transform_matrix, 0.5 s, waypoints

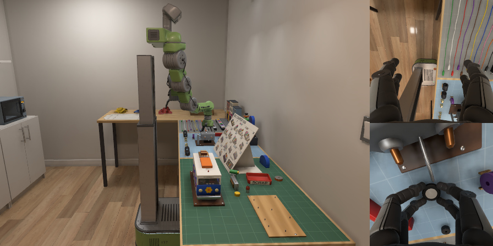R 343 192 817, 0 0 -100, -96 27 0, 21, tips 19 -18 145, 18 18 145, -18 18 145, -18 -18 146. L 68 549 1005, 0 -1 -100, 100 1 0, 126, tips 18 74 147, 18 -74 147, -18 -74 147, -18 74 147. Base. Camera 88 -1735 1407, 4 97 -24, 100 -4 0
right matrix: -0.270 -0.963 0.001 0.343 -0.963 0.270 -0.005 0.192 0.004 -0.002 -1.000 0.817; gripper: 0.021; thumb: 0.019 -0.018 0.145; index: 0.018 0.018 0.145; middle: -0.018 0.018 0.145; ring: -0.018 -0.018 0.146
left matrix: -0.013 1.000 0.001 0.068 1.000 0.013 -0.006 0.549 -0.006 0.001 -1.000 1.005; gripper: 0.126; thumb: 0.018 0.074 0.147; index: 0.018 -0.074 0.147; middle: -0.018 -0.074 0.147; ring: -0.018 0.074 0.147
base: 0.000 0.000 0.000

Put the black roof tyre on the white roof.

right matrix: -0.257 -0.966 0.002 0.343 -0.966 0.257 0.004 0.191 -0.005 -0.001 -1.000 0.876; gripper: 0.006; thumb: 0.019 -0.015 0.144; index: 0.018 0.013 0.144; middle: -0.018 0.013 0.144; ring: -0.018 -0.012 0.144
left matrix: -0.013 1.000 0.001 0.068 1.000 0.014 -0.005 0.549 -0.005 0.001 -1.000 1.005
